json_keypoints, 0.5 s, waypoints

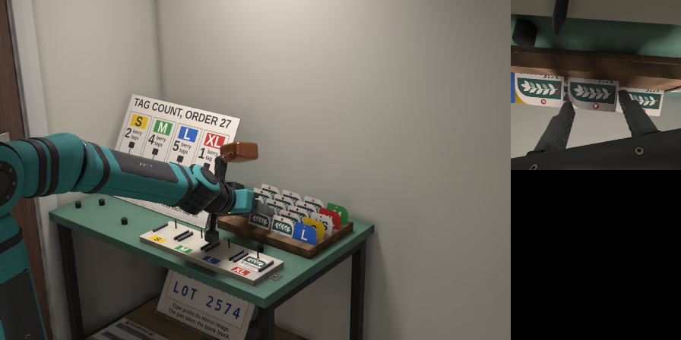R 676 134 56, 84 9 -53, -27 92 -28, 58. Camera -355 -1072 786, 60 71 -37, 76 -65 -2
{"arm": {"points": [574.9, 123.2, 119.9, 686.5, 97.9, 66.6, 665.0, 170.0, 44.8]}}

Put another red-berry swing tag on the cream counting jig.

{"arm": {"points": [583.5, 124.4, 143.2, 694.6, 100.6, 89.1, 674.0, 170.2, 68.7]}}
